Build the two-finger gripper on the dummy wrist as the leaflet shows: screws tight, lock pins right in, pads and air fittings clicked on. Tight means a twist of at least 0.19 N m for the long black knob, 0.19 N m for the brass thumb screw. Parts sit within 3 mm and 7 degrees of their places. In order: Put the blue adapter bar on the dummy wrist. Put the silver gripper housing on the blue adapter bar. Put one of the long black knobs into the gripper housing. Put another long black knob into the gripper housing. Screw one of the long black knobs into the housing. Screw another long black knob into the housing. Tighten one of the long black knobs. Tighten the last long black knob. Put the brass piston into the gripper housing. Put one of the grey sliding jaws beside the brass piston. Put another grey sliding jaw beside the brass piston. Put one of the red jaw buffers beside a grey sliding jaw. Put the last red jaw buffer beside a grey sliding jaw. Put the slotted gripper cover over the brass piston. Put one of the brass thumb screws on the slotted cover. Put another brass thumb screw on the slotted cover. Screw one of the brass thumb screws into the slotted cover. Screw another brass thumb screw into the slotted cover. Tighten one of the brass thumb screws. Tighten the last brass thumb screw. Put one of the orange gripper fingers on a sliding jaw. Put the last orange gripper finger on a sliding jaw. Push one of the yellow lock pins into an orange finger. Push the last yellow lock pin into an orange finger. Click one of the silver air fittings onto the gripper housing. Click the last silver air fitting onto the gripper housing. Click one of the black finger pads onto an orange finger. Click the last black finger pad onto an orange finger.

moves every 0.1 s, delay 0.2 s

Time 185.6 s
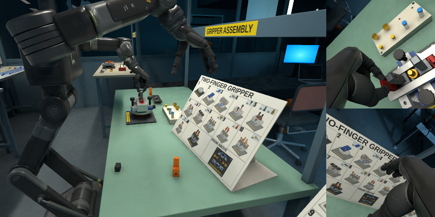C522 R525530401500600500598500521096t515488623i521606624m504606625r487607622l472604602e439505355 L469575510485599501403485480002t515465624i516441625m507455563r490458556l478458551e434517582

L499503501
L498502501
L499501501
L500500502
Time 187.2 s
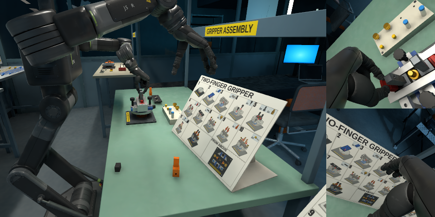C522 R525530401500600500598500521096t515488623i521606624m504606625r487607622l472604602e439505355 L470577510486599503403487480002t516465624i516441625m507455563r490457556l478458551e434518581

L498493499
hold
L498497501
hold
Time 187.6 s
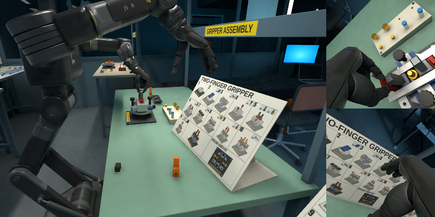C522 R525530401500600500598500521096t515488623i521606624m504606625r487607622l472604602e439505355 L470575509485599501403486480002t516465624i516441625m507455563r490457556l478458551e434517582

hold
hold
L500500501501501502500t500490497
L500502501501501503500
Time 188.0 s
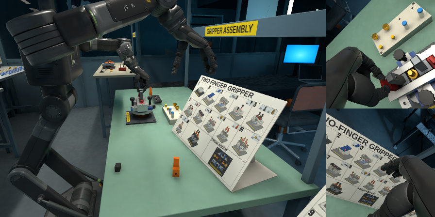C522 R525530401500600500598500521096t515488623i521606624m504606625r487607622l472604602e439505355 L469575510485599501403486480002t516465624i516441625m507455563r490457556l478458551e433517582

L500503501
L499503501
hold
hold
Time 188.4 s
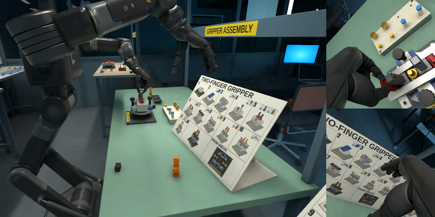C522 R525530401500600500598500521096t515488623i521606624m504606625r487607622l472604602e439505355 L470576510482598502403483481002t515465624i516441625m507455563r490457556l478458551e434517581

L500500503
L501500503501500500500
L500501501505500498500
L498502497508500496500
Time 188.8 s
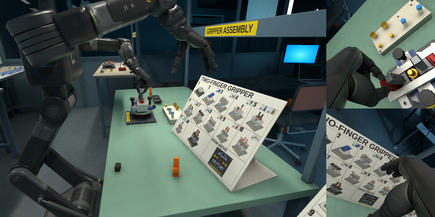C522 R525530401500600500598500521096t515488623i521606624m504606625r487607622l472604602e439505355 L470577510483598502403483481002t515465624i516441625m507455563r490457556l478458551e434518582

L497502497507500496500
hold
hold
hold
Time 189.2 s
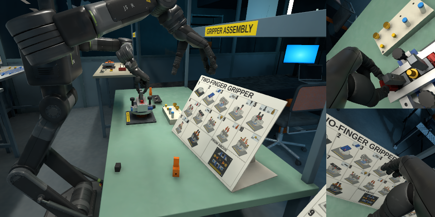C522 R525530401500600500598500521096t515488623i521606624m504606625r487607622l472604602e439505355 L470577510486599510403489480002t515465624i516441625m507455563r490457556l478458551e436517578

L500499503495500502500
L501497505491500504500
L500497504492500504500
L498497500
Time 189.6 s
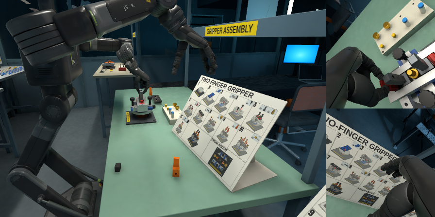C522 R525530401500600500598500521096t515488623i521606624m504606625r487607622l472604602e439505355 L470577510484599505403485480002t515465624i516441625m507455563r490457556l478458551e435518580

L497496498
L498493499e502492498
Le501493499
hold
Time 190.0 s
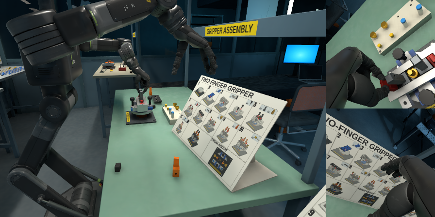C522 R525530401500600500598500521096t515488623i521606624m504606625r487607622l472604602e439505355 L470576510482598502403483481002t515465624i516441625m507455563r490457556l478458551e434518581

L498499501
hold
hold
hold
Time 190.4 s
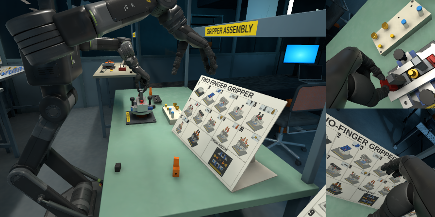C522 R525530401500600500598500521096t515488623i521606624m504606625r487607622l472604602e439505355 L470575510482598502403483481002t515465624i516441625m507455563r490457556l478458551e434516581

L499499500
L499499499501499499500
L499501499
L499502500
L499503501
L499503501
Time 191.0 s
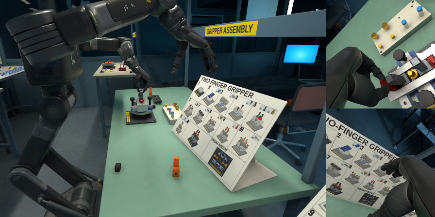C522 R525530401500600500598500521096t515488623i521606624m504606625r487607622l472604602e439505355 L470575509483599502403484480002t515465624i516441625m507455563r490457556l478458551e435516581

hold
L499501501
L500500502
L501500503
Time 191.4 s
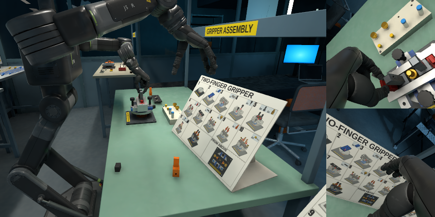C522 R525530401500600500598500521096t515488623i521606624m504606625r487607622l472604602e439505355 L470577509483599502403484480002t515465624i516441625m507455563r490457556l478458551e435517580

L500501501504500498500
L498502498508500496500
L497501497507500496500
hold
